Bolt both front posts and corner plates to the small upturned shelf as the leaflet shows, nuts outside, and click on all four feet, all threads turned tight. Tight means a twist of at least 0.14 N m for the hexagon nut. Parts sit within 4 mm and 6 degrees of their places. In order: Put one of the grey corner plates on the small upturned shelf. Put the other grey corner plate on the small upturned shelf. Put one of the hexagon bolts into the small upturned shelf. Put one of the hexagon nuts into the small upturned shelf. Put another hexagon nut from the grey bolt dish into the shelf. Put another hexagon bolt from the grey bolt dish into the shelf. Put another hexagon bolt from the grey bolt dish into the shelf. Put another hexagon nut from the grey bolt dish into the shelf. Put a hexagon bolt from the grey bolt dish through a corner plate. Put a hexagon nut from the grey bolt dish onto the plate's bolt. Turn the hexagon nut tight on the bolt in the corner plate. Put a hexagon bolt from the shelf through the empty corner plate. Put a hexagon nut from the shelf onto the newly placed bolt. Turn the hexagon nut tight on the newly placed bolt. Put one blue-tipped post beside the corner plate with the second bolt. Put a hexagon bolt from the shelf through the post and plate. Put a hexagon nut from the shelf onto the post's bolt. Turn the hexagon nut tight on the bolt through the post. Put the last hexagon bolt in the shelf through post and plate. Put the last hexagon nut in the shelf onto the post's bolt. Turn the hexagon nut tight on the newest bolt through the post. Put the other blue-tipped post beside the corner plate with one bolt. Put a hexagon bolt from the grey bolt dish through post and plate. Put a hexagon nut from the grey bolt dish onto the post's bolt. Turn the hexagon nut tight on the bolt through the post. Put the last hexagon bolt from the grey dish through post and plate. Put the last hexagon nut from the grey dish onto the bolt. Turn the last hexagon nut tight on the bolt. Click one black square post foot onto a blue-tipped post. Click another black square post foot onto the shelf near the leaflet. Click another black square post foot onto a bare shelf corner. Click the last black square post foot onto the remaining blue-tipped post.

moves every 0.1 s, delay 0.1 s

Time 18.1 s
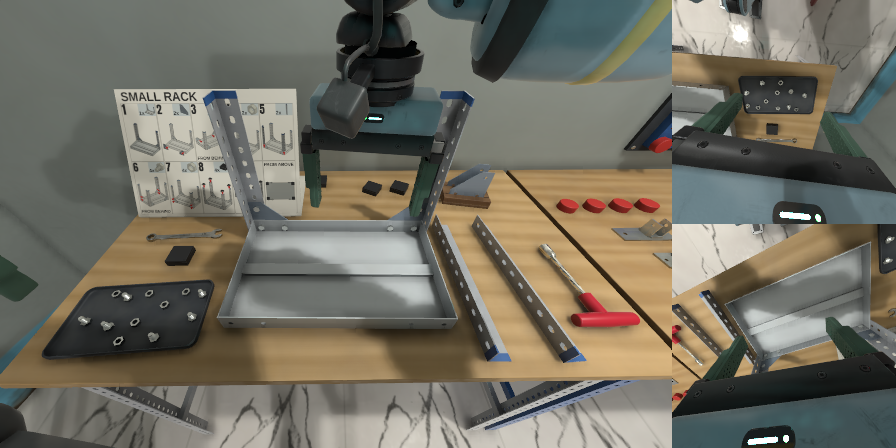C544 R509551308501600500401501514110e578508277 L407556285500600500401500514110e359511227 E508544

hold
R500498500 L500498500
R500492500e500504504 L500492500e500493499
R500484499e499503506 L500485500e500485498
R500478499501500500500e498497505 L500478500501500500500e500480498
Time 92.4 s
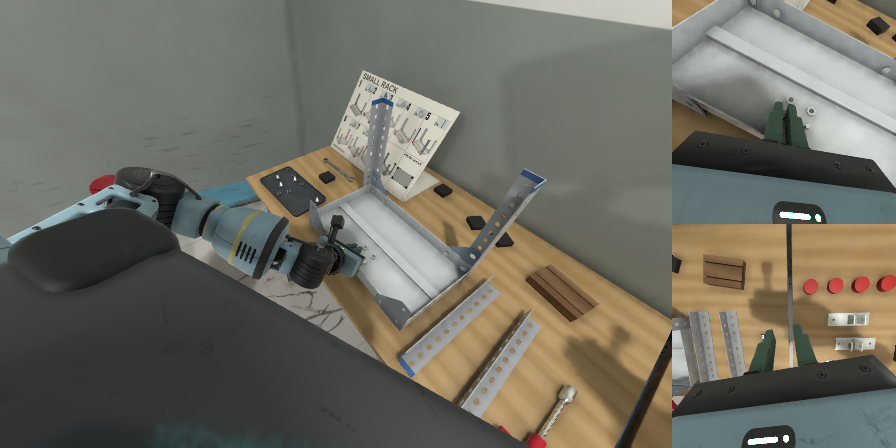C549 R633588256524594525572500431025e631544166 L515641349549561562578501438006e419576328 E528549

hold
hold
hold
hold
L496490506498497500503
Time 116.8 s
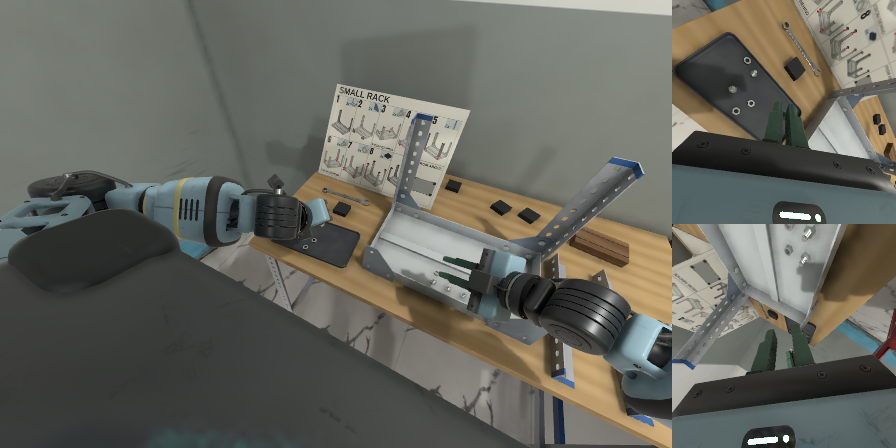C549 R556612318457558570473565429021e627572219 L492616354529572564590457507006e400572321 E528549

L548483465499499477500
L549486465500499477500
L550492465501500477500
L551497467501500478500
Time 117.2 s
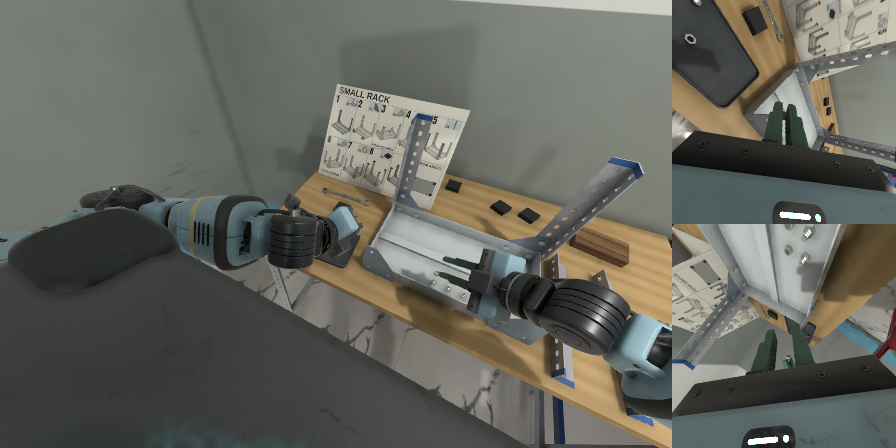C549 R556612318457558570473565429021e627572219 L513608339550559563571430509006e411582322 E528549

L552503471502501479500e538537487
L553508476504502481500e536534484
L551513484505504483500e532528484
L546515491504504486500
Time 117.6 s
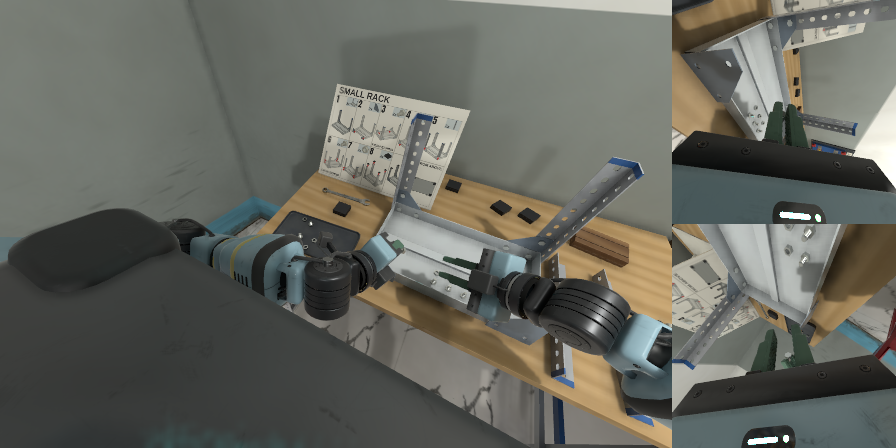C549 R556612318457558570473565429021e627572219 L536609326567539564546411506006e427598317 E528549

L528510497502503492500
L510504499
L500501501
hold
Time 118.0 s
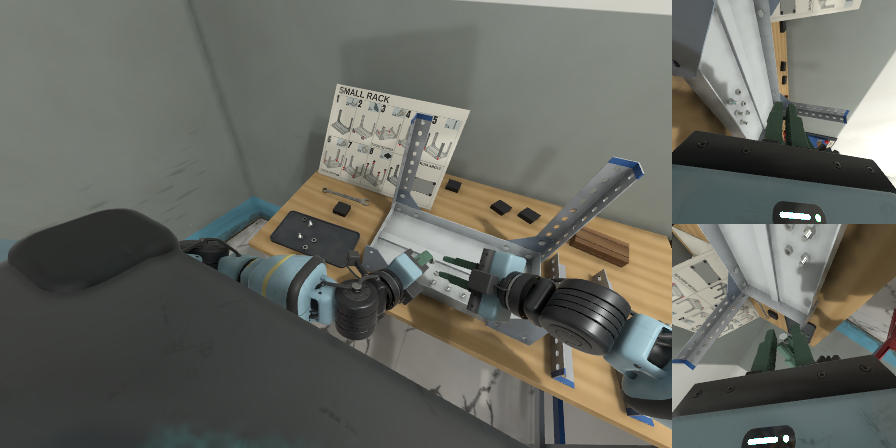C549 R556612318457558570473565429021e626572219 L549613323574527562533406501006e435604313 E528549

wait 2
L500500501
hold
L500499501
hold
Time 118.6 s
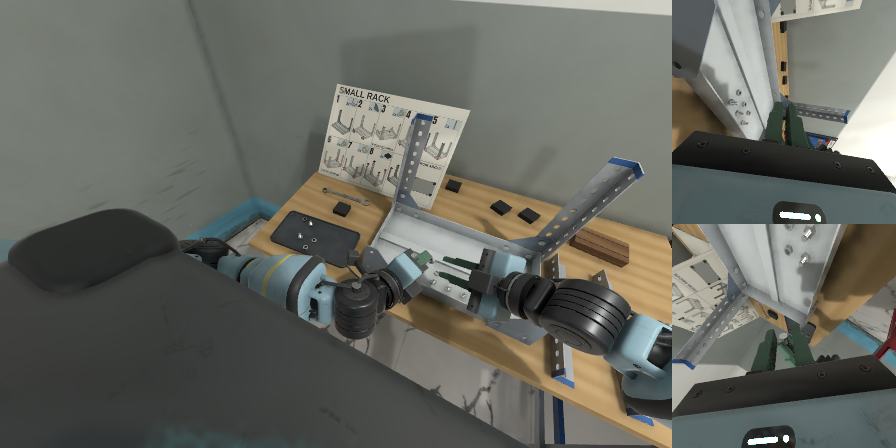C549 R556612318457558570473565429021e627572218 L548613323574527562534406501006e435604313 E528549

hold
hold
R495499505499499500500
R491499510
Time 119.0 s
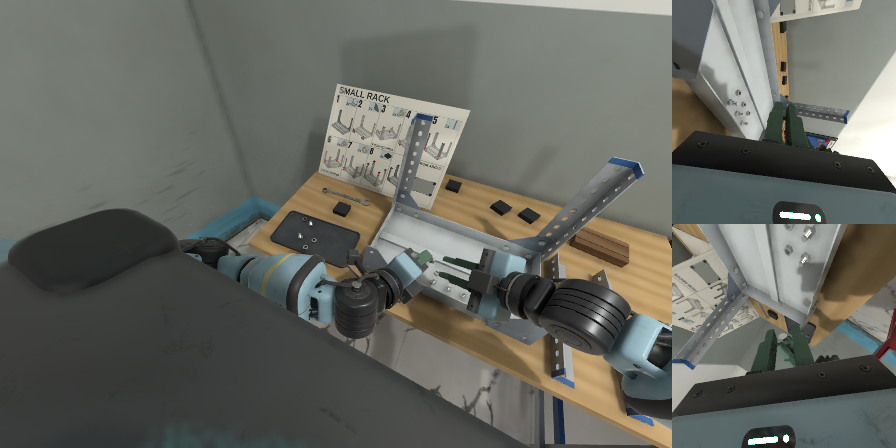C549 R556612318457558569473565429021e627572219 L548613323574527562534406501006e435604313 E528549

R491502512499499500500
R493505509
R497504504
R499502501
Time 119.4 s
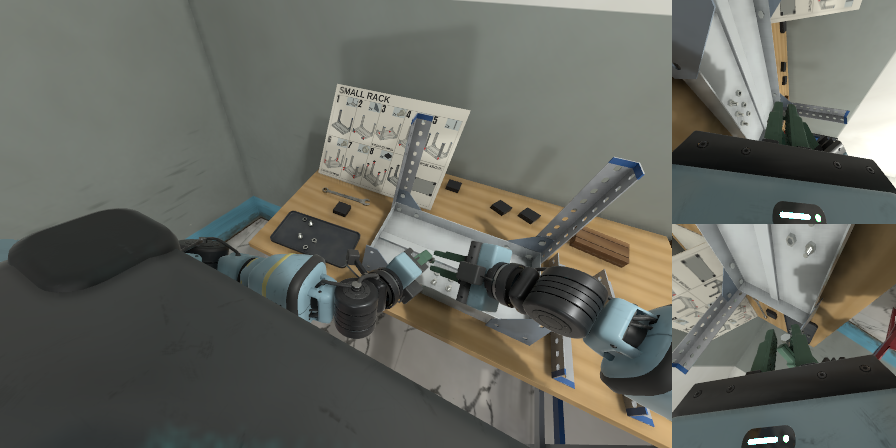C549 R552613322456559568474564428021e624573224 L548613323574527562534406501006e435604313 E528549

L500500500
R500500500500500500478
hold
hold
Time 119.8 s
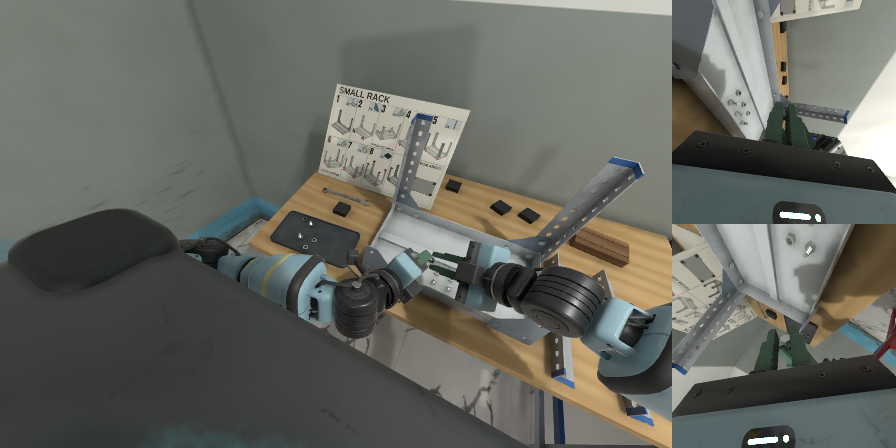C549 R552613322456559568474564428012e624573224 L548613323574527562534406501006e435604313 E528549

hold
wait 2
L500500500500500500513
hold
hold
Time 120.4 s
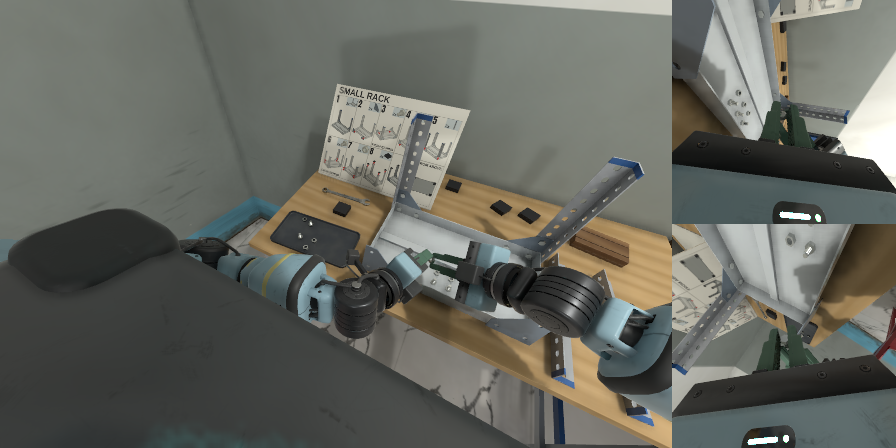C549 R552613322456559568474564428012e624573224 L548613323574527562534406501019e435604313 E528549

hold
L494498498
L485494495500500501500
L479488502499498508500
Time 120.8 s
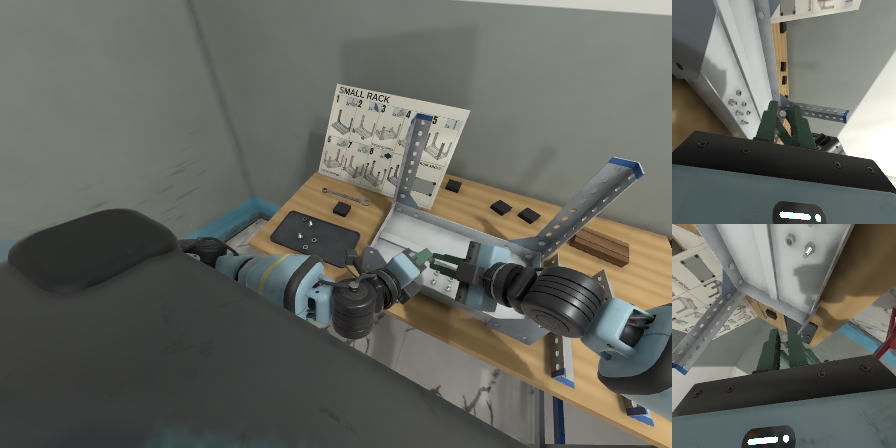C549 R552613322456559568474564428012e624573224 L547612323574527562534406501019e434604313 E528549

L480482518498495519500
R500494506498496496500 L477481532496495527500
R500486515494489488500 L469486537495498530500
R496484521492483483500 L460491539494502529500
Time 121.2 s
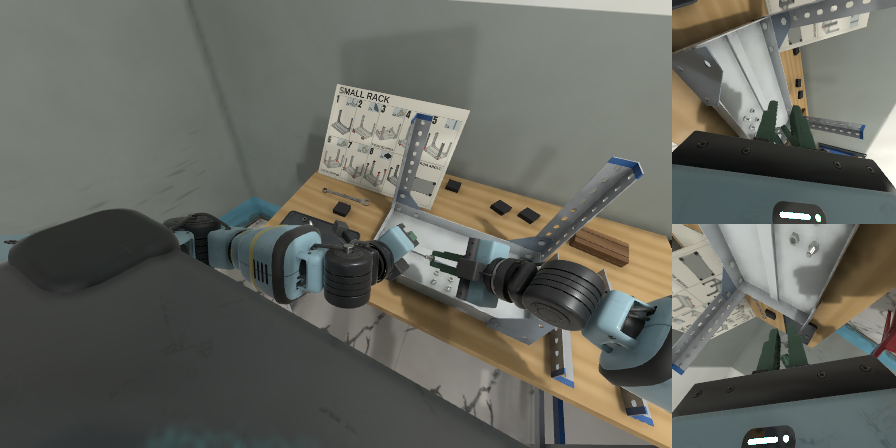C549 R552612324456562565480564426012e624571226 L536605332559549564560420507019e433595320 E528549

R489491521492481484500 L454497539494506527500
R486501518494479488500 L451502538496510525500
R485507515496478491500 L451506536497513523500
R485511513497478494500 L452510535498516522500
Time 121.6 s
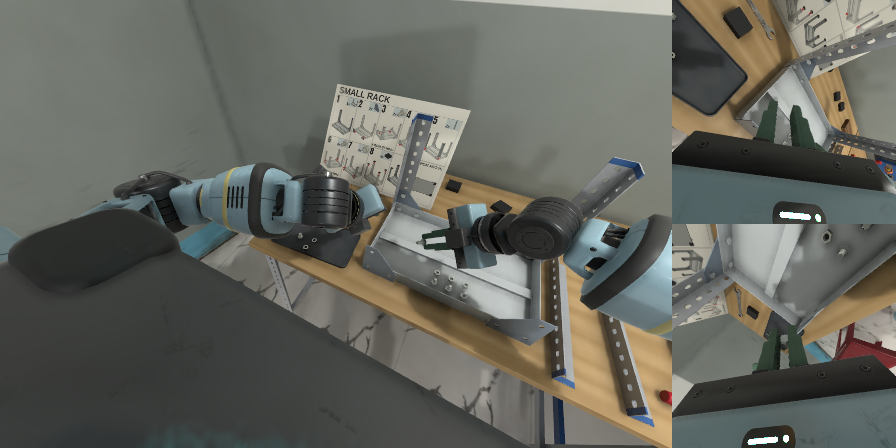C549 R548609332455577545516557419012e618558243 L517604349540573556586450503019e422578328 E528549

R484515512498477495500 L452513535500520521500
R484518510500476496500 L453518534502522520500
R484519509501477497500 L454522532503523518500
R486521508501477498500 L457526531506521514500
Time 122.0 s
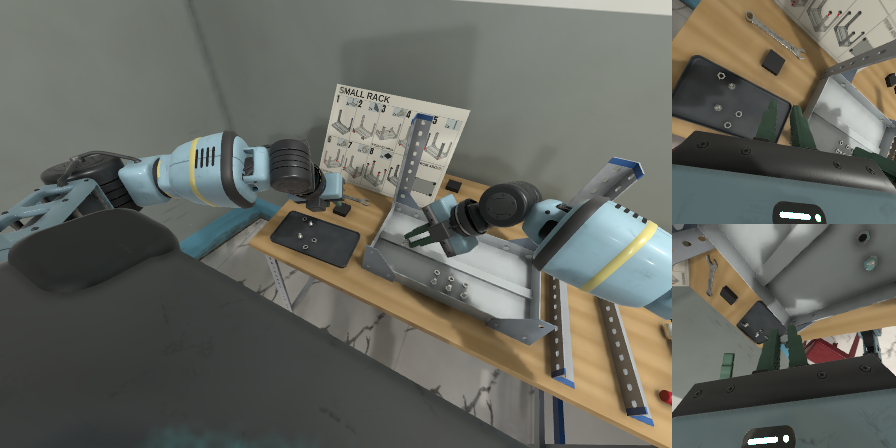C549 R541616337449581527547553429012e607562253 L496611364531584545595478477019e405567326 E528549

R487521508501477499500 L460531531509517508500
R488523507501478499500 L467534527510514504500
R488524506502478499500 L475533521511512502500
R491519504502482499500 L484532515511510501500
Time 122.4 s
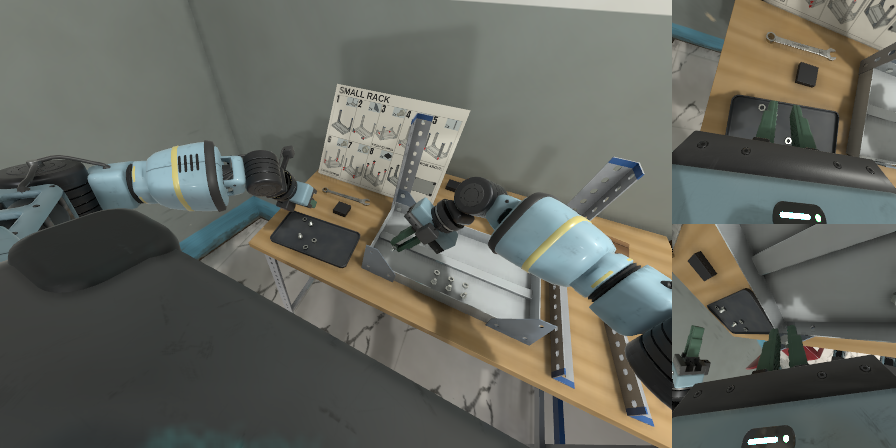C549 R535625341444582510568553449012e593569262 L480624376533581548588493452019e394565320 E528549

R496509501 L491531510509509501500
L495523507507507500500
R502501500500500500500
L500503500
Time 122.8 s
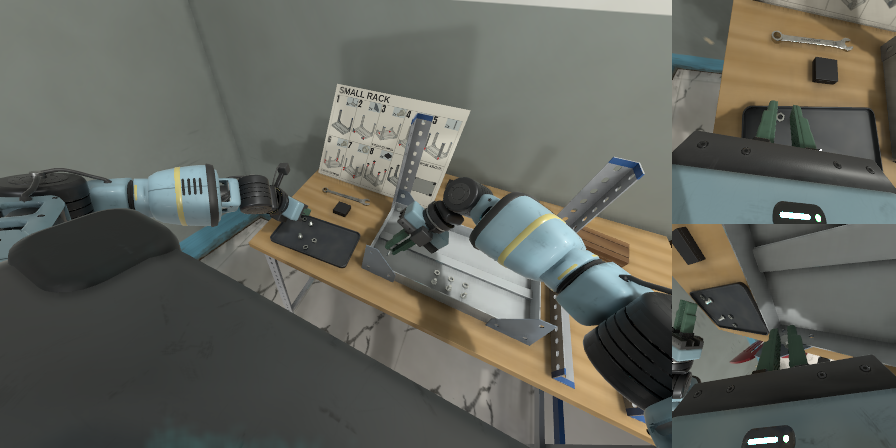C549 R534629341443582504574553458012e585571265 L476636380539576553581500441019e391568317 E528549

hold
hold
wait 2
L501499499
hold
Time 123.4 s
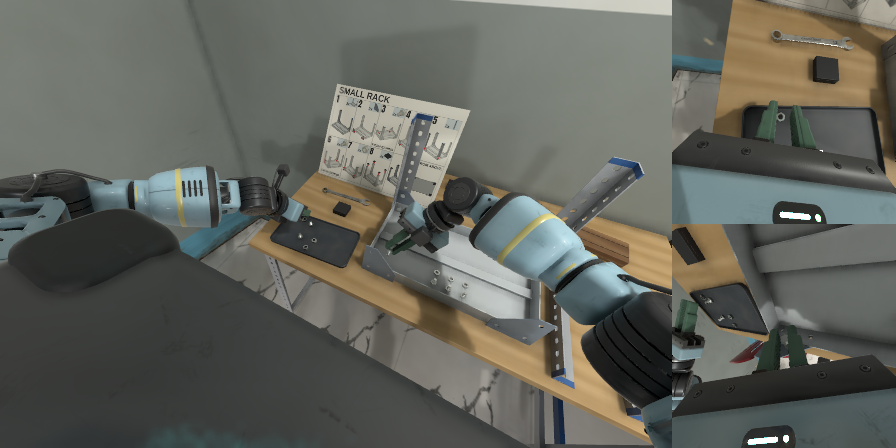C549 R534629341443582504574553458012e585571265 L477636380539575553581500442019e391569317 E528549

hold
hold
L499509500
L499517500
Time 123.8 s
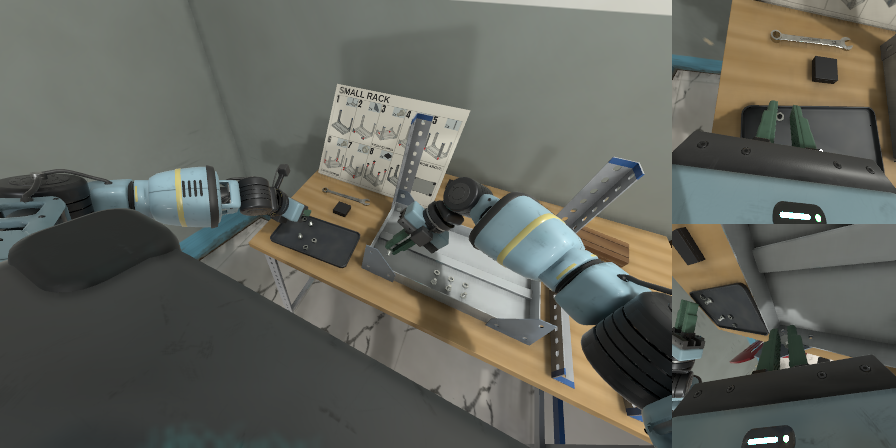C549 R534629341443582504574553458012e585571265 L477636380539575553581500442019e391568317 E528549

R500500500 L500518500
L500514500e504503502
Re500496501 L500508500
hold
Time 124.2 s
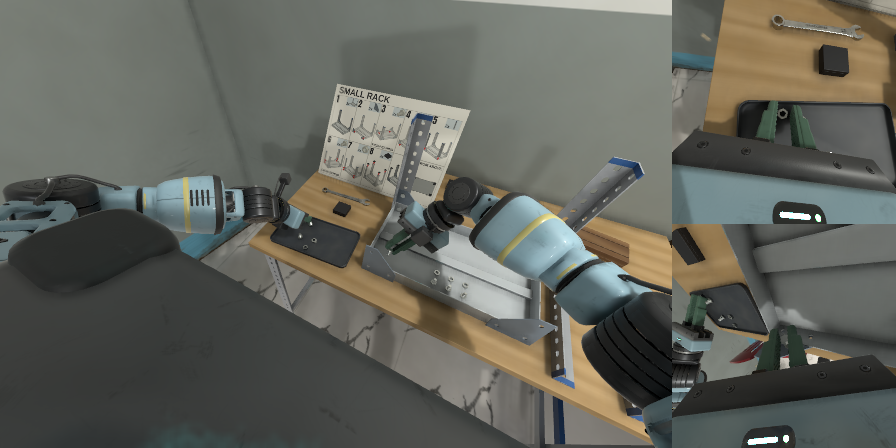C549 R534629341443582504574553458012e585571265 L477643380539576553581500441019e393571317 E528549

hold
hold
L500500500500500501481
hold
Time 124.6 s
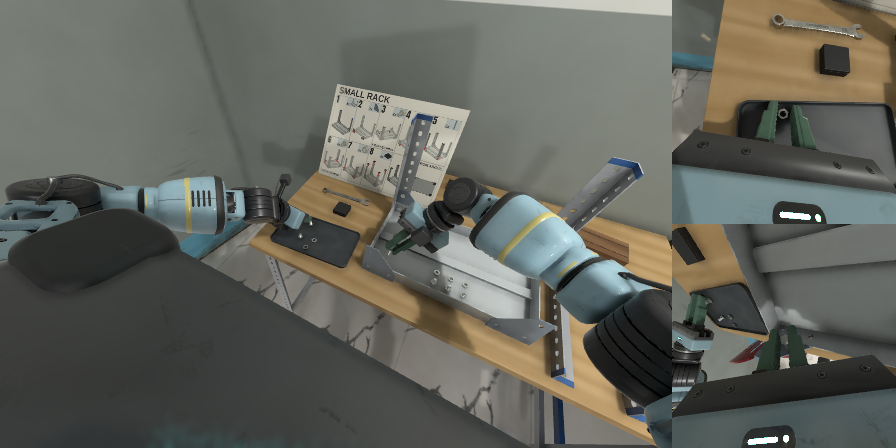C549 R534629341443582504574553458012e585570266 L477643380538576553581500442019e393571317 E528549

L500500500500500500500
hold
hold
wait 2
L499489501498497499500
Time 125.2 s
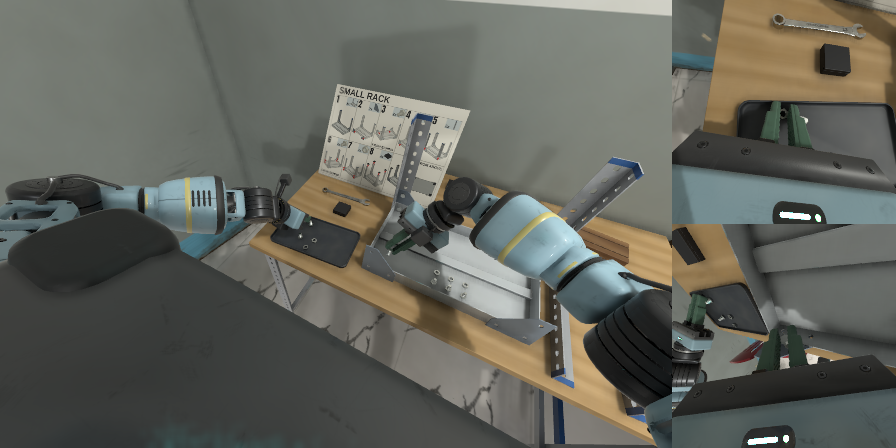C549 R534629341443582504574553458012e585570266 L477643380538576553581500442012e393571317 E528549

L499478503494494499500
L499474505488487498500
L499477504482480497500
L502476498478474496500
